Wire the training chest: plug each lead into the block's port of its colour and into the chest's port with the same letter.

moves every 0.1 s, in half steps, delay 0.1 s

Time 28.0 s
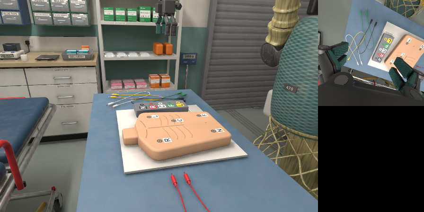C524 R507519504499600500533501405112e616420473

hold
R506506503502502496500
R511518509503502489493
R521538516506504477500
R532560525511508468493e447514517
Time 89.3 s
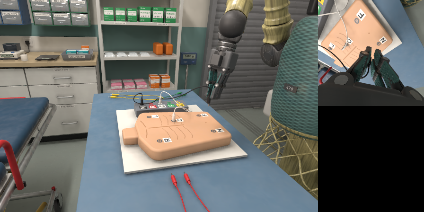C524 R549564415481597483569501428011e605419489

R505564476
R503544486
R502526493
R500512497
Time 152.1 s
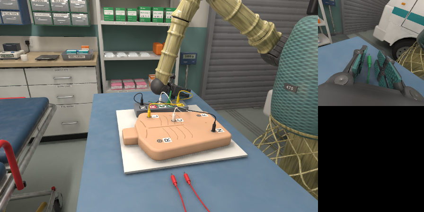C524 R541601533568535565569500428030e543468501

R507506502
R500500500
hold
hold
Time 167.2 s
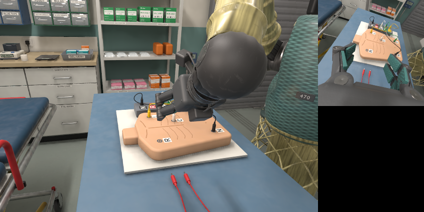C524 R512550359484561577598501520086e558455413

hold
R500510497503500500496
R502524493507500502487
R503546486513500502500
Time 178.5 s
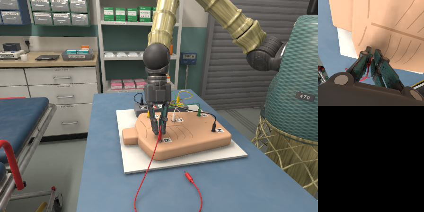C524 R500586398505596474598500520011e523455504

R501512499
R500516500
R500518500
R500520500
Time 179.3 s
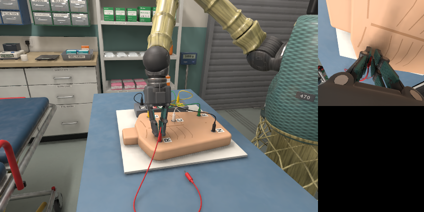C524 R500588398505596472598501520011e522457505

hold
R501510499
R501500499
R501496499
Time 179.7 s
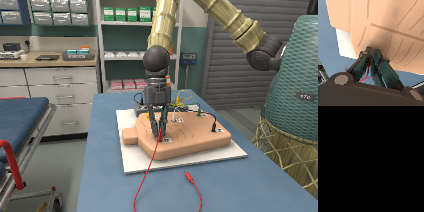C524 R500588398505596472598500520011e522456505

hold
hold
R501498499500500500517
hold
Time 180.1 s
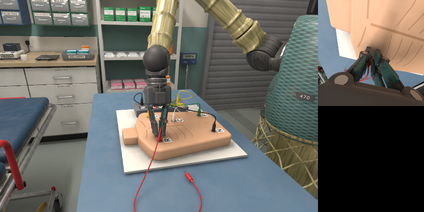C524 R500588398505596474598500520011e522456503

hold
hold
R500494503
R500482506
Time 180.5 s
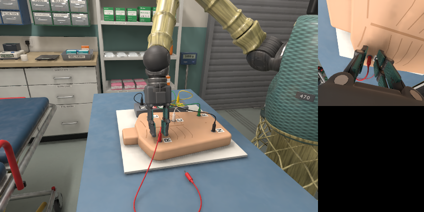C524 R500587398505596474598500520028e523456504

R500464508503500500500
R501442510506500500500
R510426499514498503500
R520414481528496506500
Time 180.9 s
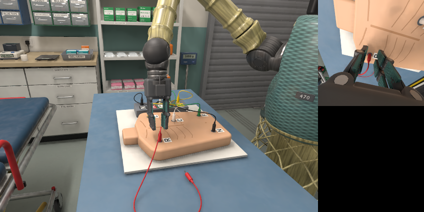C524 R500578400505597477598500520028e528450506

R529418461539494509504e549438403
R538432447546494511500e531462387
R538446444551494512515e531472368
R534466443551494512500e533482352
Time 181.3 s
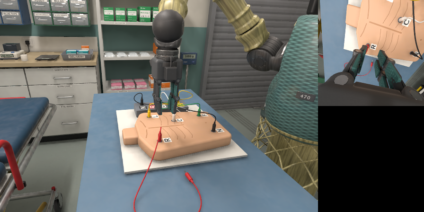C524 R507561392498600506597500524035e537440484

R538482439551492512500e542490338
R541496436551492515520e544504333
R539510437551490515500e544520335
R538518439551490515523e552534331
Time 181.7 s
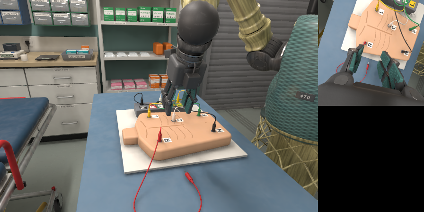C524 R515557379487590541595500530065e546440449

R535522438549490517500e561540336
R537520440548490518509e565548346
R531516454536492515500
R519510474521496510500
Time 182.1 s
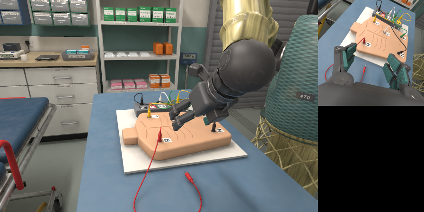C524 R523562366473568569593500537085e558450418

R507504490510498504500
R503502497504498502500
hold
hold
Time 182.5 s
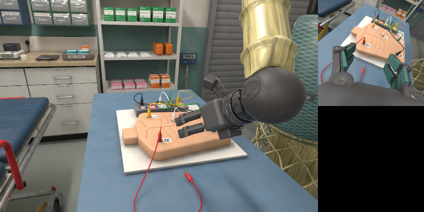C524 R524563363470562573592500538085e561452413

hold
R500500500
hold
hold
hold
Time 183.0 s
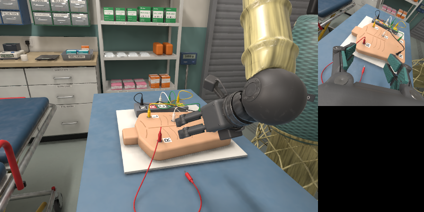C524 R524563363470562573592500538085e561452413

R500500500
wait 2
R502510496504500502496
R502524490510502504483
R503546480518502507500
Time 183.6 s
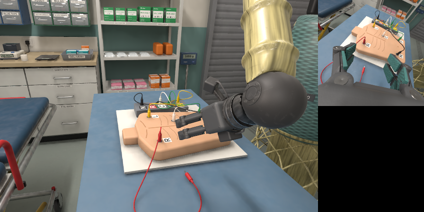C524 R524565362469559575593500538072e562455410

R505562473522502509479
R506580469528502512500
R505588470532502513485
R505588479529502511500
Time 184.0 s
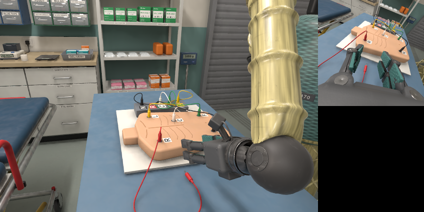C524 R525581356467540586593500536042e565475391

R502578490521502508500
R498560507511500506500
R497546514
R498528513501500501500e487520498
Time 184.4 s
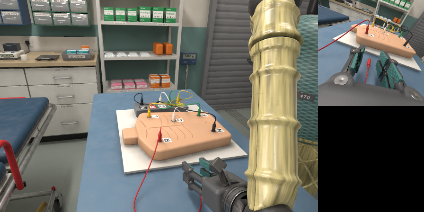C524 R525595356467529590594500535042e566490383

R500516508
R500508506
hold
hold
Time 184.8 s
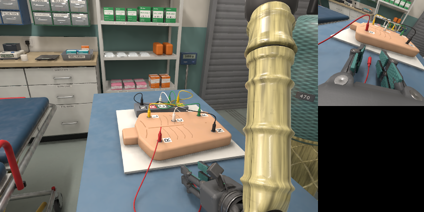C524 R525598357467529590594500535042e564491383

hold
hold
R500502500500500500485
R498506504500498500500
R500508508499498499500
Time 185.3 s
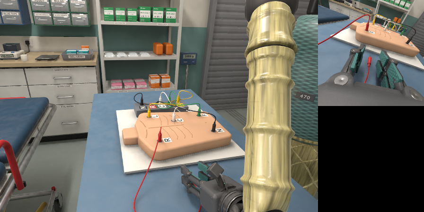C524 R525598358466529590594500535030e564491383

R500508508499498499500
R500506506
R501508507
R500508508
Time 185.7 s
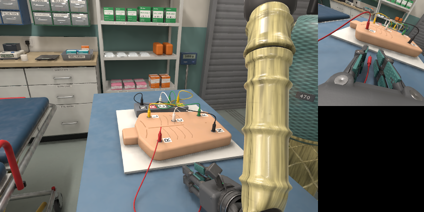C524 R525600359466529589593500536027e564491384

R497506508
R498504507
R500506506
R500506506
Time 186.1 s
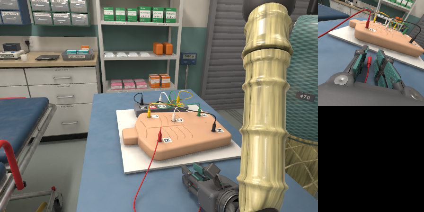C524 R525601361466529589593500536027e563492384

R498506507
R500500500
hold
hold
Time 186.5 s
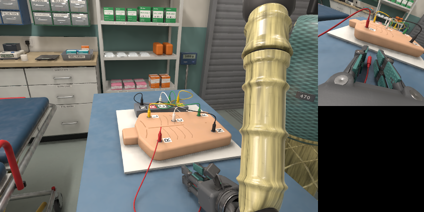C524 R525602361466529589593500536027e563492384

hold
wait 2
R500500500500500500474
hold
hold
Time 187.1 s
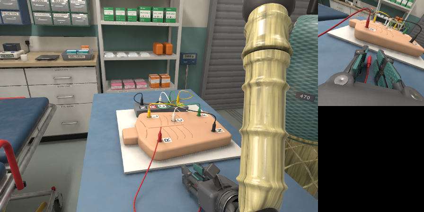C524 R525602361466529589593500536015e563492384

hold
hold
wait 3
R500488500
R500476503
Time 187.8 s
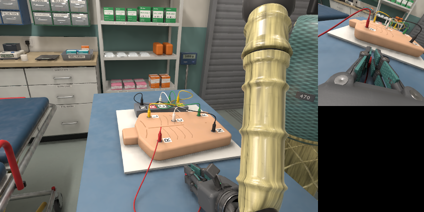C524 R525602361466529589593500536011e563491384

R498456507496500498500
R497442514487500495500
R492424527475500491500
R489416544465500487500
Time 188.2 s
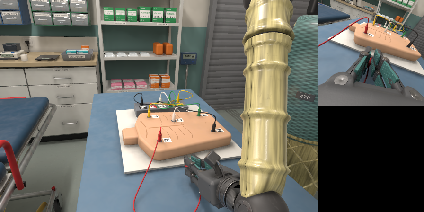C524 R524591363466536587593500537011e562476393

R485412556455502482500
R483416560450502479500
R485420559448502478500e445388680
R485424559450500479500e445410691
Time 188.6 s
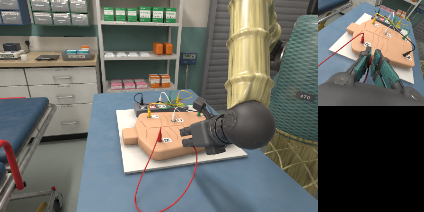C524 R520573375473567569593500537011e553448426

R483428558451500481500e464424687
R483436560455502482500e475442679
R483440563458500482500e472462682
R479454573462500484500e466484687
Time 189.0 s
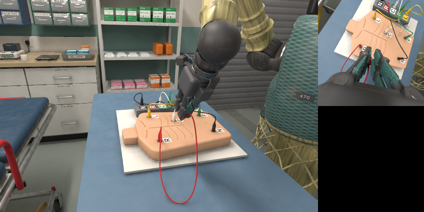C524 R517558388484590540593500536011e546435466

R473470587464500485500
R471486600468500487500
R469498610473500490500
R468506611478500491500
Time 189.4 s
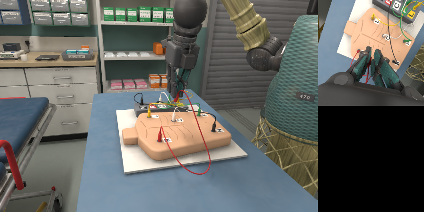C524 R511552408494599515593500537011e539439508

R467508612478500491500
R471508597482500493500
R482506565490500496500
R489502535496500498500e499534557
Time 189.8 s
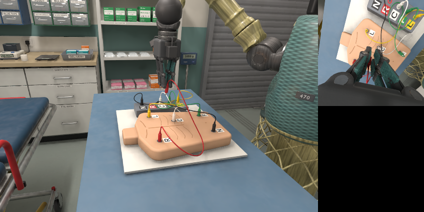C524 R504554431500600498593500537011e538452539

R494500523497500497500e493540551
R495500527496500498500e479572567
R492500532494500497500e466608583
R487504535494500497500e462630581
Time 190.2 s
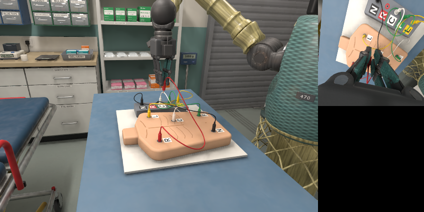C524 R503554437502600495593500537011e533468554

R488504531494500497500e467632570
R492500527494500497500e473630562
R494500531493500498500e480640560
R492504538493500498500e488646553
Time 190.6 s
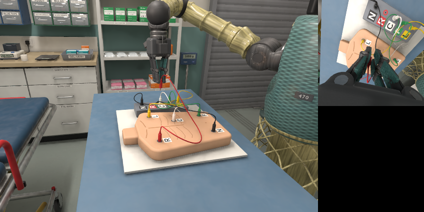C524 R500555445505599489593500537011e527497568

R489506541494500497500e493642545
R486506544493500496500e501630535
R486506541492500497500e506622530
R488510545492500497500
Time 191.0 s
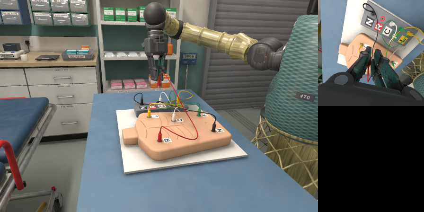C524 R497557454507598483593500537011e527528577

R486520552492500497500e521626522
R485530556492500497500e531618523
R485544553494500497500e535590522
R488556542497500497500e535574522
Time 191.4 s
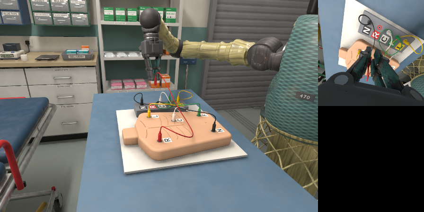C524 R494562465509597476593500537011e534554582

R491562531e531554518
R494562523e531526523
R500548514e526504525
R501530507e517502514
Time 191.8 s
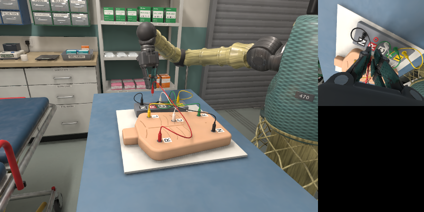C524 R491575472511596475593499537011e540560587

R500514503e508504506
R500506500e506502506
R500502500499500501500e506500506
Re504500504
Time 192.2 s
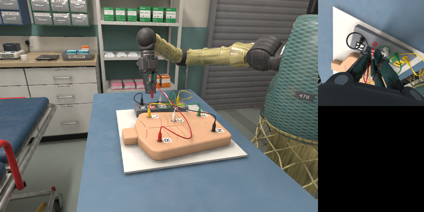C524 R491579473510596475593500537011e541560588

hold
hold
R501500499
hold
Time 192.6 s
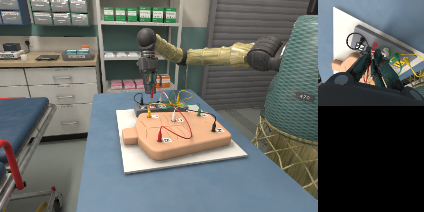C524 R491579473510596474593500537011e542561588

hold
hold
hold
R501498499
hold
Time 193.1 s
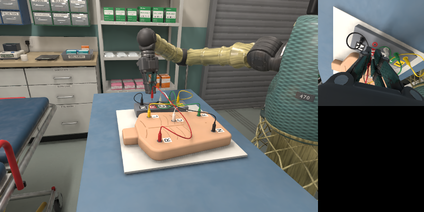C524 R491579473510596474593500537011e541560588

hold
R503498500
hold
hold
R500502503
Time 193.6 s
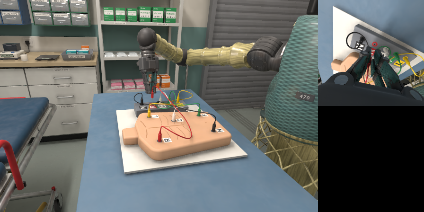C524 R492578473510596474593500537011e542561588

R500504506
R500506508
R500506508501500499500
R500506508
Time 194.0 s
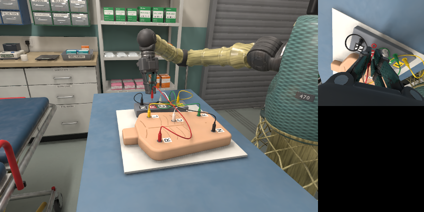C524 R491580475510596474593500537011e543562588

R500506508
R500506508
R500506508
R501506507
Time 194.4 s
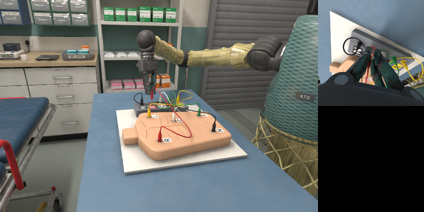C524 R491581477511596475593500537011e544564589

R501504507
R500504508
R500506508
R500508506
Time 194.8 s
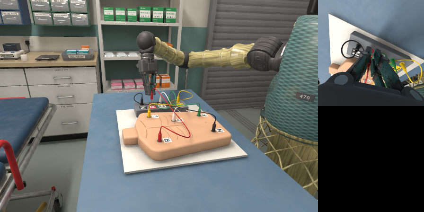C524 R491583479511596475593499537011e546566590

R501508504
R500508503
R500508503
R501510501
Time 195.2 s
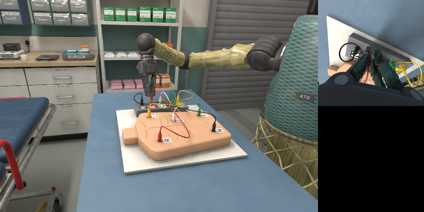C524 R491585480511596475593499537011e547567590

R501510499
R501510499
R501512499
hold
